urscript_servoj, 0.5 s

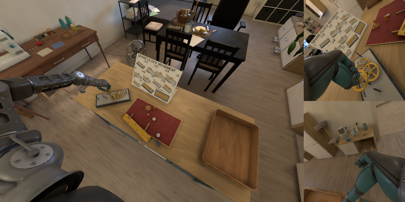R joints -56 10 68 144 54 -58 86, 254 -553 293, 78 25 -57, 9 -95 -29, 96, tips 15 -12 123, 21 106 124, 4 106 125, -13 107 122. L joints 42 95 -79 81 153 -33 -95, 409 641 122, 12 11 -99, -82 57 -3, 1, tips 14 -37 124, 24 -50 125, 5 -56 125, -10 -43 56. Torso joints 418. Base. Head 36 59. Camera 215 40 787, 42 31 -85, 59 -81 0
servoj([-0.9741, 0.1819, 1.1899, 2.5094, 0.9471, -1.0096, 1.5061]) # right
rq_move(0) # right
set_thumb([0.015, -0.012, 0.123]) # right
set_index([0.021, 0.106, 0.124]) # right
set_middle([0.004, 0.106, 0.125]) # right
set_ring([-0.013, 0.107, 0.122]) # right
servoj([0.7245, 1.6649, -1.3822, 1.4115, 2.6759, -0.5714, -1.6565]) # left
rq_move(251) # left
set_thumb([0.014, -0.037, 0.124]) # left
set_index([0.024, -0.050, 0.125]) # left
set_middle([0.005, -0.056, 0.125]) # left
set_ring([-0.010, -0.043, 0.056]) # left
set_torso([0.418])
set_base([0.000, 0.000, 0.0000])
set_head([0.6289, 1.0241])

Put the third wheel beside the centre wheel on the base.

servoj([0.7213, 1.6355, -1.3665, 1.3597, 2.6494, -0.6415, -1.6036]) # left
rq_move(255) # left
set_thumb([0.014, -0.045, 0.121]) # left
set_index([0.023, -0.048, 0.124]) # left
set_middle([0.005, -0.049, 0.121]) # left
set_head([0.6276, 1.0241])
